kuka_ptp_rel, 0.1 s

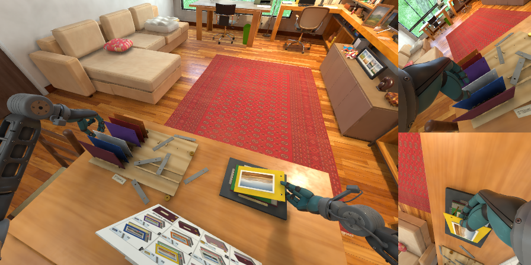R joints 77 64 -99 101 -77 30 -44, 581 -200 79, 45 88 -17, 5 -21 -98, 0, tips 15 39 123, 23 51 124, 5 51 124, -10 43 56. L joints 2 60 27 97 65 -86 -8, 473 589 191, -5 -1 -100, -100 1 5, 20, tips 15 -29 124, 24 -65 126, 6 -64 125, -10 -40 66. Torso joints 307. Base. Camera 233 28 669, 62 24 -75, 36 -93 0

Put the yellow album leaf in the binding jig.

R: PTP_REL {A1 0.00, A2 0.11, A3 0.03, A4 -0.01, A5 0.09, A6 0.08, A7 -0.16}
R: GRIP(0.4)
L: PTP_REL {A1 -0.07, A2 -0.09, A3 0.01, A4 0.15, A5 -0.04, A6 0.00, A7 0.11}
L: GRIP(19.8)
